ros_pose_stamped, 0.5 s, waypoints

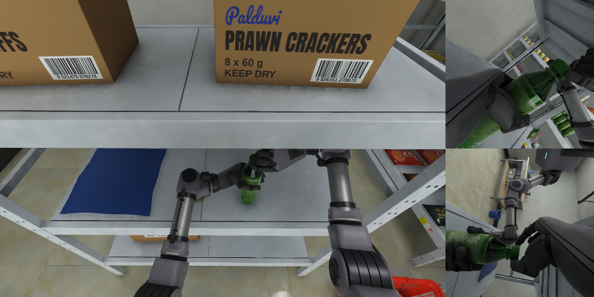R 606 -95 244, 46 72 -52, -78 60 15, 15, tips 15 26 124, 22 66 125, 5 45 63, -12 43 56, -28 40 51. L 599 -120 138, -41 -91 0, -91 41 0, 24, tips 15 -21 123, 22 -64 124, 5 -57 125, -12 -64 121, -36 -85 110. Base. Head 0 48. Camera 239 0 695, 67 0 -74, 0 -100 0
right_pose: {position: {x: 0.6061, y: -0.0955, z: 0.2438}, orientation: {x: -0.352, y: 0.798, z: 0.272, w: 0.407}}
right_gripper: {position: 0.0147}
right_thumb: {thumb_x: 0.0146, thumb_y: 0.0258, thumb_z: 0.1242}
right_index: {index_x: 0.0222, index_y: 0.0661, index_z: 0.1252}
right_middle: {middle_x: 0.0050, middle_y: 0.0449, middle_z: 0.0627}
right_ring: {ring_x: -0.0118, ring_y: 0.0428, ring_z: 0.0559}
right_little: {little_x: -0.0278, little_y: 0.0402, little_z: 0.0509}
left_pose: {position: {x: 0.5991, y: -0.1201, z: 0.1377}, orientation: {x: 0.384, y: -0.594, z: 0.382, w: 0.594}}
left_gripper: {position: 0.0244}
left_thumb: {thumb_x: 0.0147, thumb_y: -0.0208, thumb_z: 0.1228}
left_index: {index_x: 0.0220, index_y: -0.0639, index_z: 0.1237}
left_middle: {middle_x: 0.0050, middle_y: -0.0566, middle_z: 0.1249}
left_ring: {ring_x: -0.0123, ring_y: -0.0637, ring_z: 0.1211}
left_little: {little_x: -0.0360, little_y: -0.0850, little_z: 0.1098}
base: {forward: 0.0000, left: 0.0000, turn_left: 0.000}
head: {pan: 0.001, tilt: 0.837}

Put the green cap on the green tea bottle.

right_pose: {position: {x: 0.6052, y: -0.0945, z: 0.2426}, orientation: {x: -0.197, y: 0.848, z: 0.189, w: 0.454}}
right_gripper: {position: 0.0005}
right_thumb: {thumb_x: 0.0185, thumb_y: 0.0451, thumb_z: 0.1191}
right_index: {index_x: 0.0202, index_y: 0.0490, index_z: 0.1201}
right_middle: {middle_x: 0.0050, middle_y: 0.0449, middle_z: 0.0626}
right_ring: {ring_x: -0.0116, ring_y: 0.0429, ring_z: 0.0559}
right_little: {little_x: -0.0276, little_y: 0.0403, little_z: 0.0509}
left_pose: {position: {x: 0.5990, y: -0.1199, z: 0.1379}, orientation: {x: 0.384, y: -0.595, z: 0.382, w: 0.594}}
left_gripper: {position: 0.0095}
left_thumb: {thumb_x: 0.0170, thumb_y: -0.0526, thumb_z: 0.1139}
left_index: {index_x: 0.0201, index_y: -0.0462, index_z: 0.1179}
left_middle: {middle_x: 0.0050, middle_y: -0.0435, middle_z: 0.1187}
left_ring: {ring_x: -0.0123, ring_y: -0.0580, ring_z: 0.1194}
left_little: {little_x: -0.0362, little_y: -0.0850, little_z: 0.1098}
base: {forward: 0.0000, left: -0.0001, turn_left: 0.000}
head: {pan: 0.003, tilt: 0.837}
